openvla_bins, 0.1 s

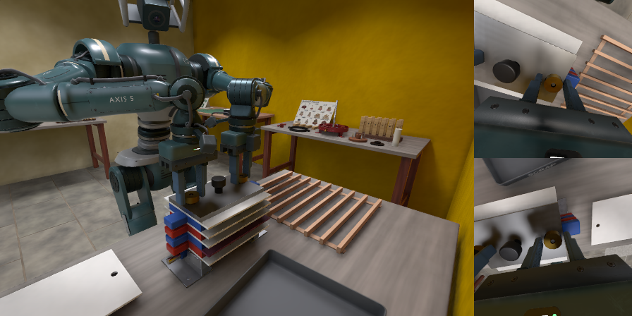R -98 78 497, -3 95 32, -69 21 -69, 42. L 10 46 602, -2 95 31, 59 -24 77, 42. Base. Camera 406, 2 -95 -31

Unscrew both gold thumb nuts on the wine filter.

128 128 128 126 169 142 98 128 128 128 128 169 141 97 128 128 128
